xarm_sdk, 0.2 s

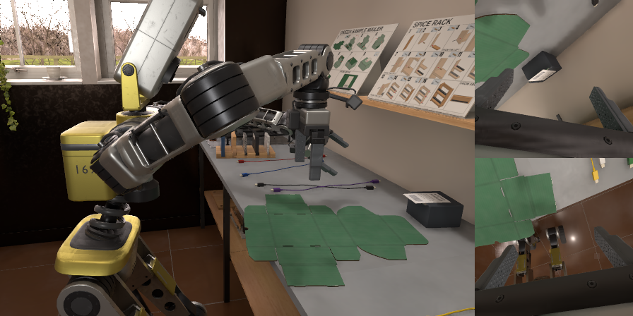R 416 -190 290, 0 0 -100, 0 -100 0, 110. L 645 246 174, 83 -9 -55, 48 61 63, 110. Base. Camera 221 -887 511, 7 96 -28, 100 -7 1
right.set_servo_cartesian([415.6, -189.5, 290.3, 180.0, 0.0, 0.0])
right.set_gripper_position(850)
left.set_servo_cartesian([645.4, 245.8, 173.9, 131.2, 33.0, 109.6])
left.set_gripper_position(850)
base.move(0.0, 0.0, 0.0)

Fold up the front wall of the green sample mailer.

right.set_servo_cartesian([415.7, -189.6, 290.6, 180.0, 0.0, 0.0])
left.set_servo_cartesian([627.9, 274.7, 130.4, 152.4, 34.7, 137.5])
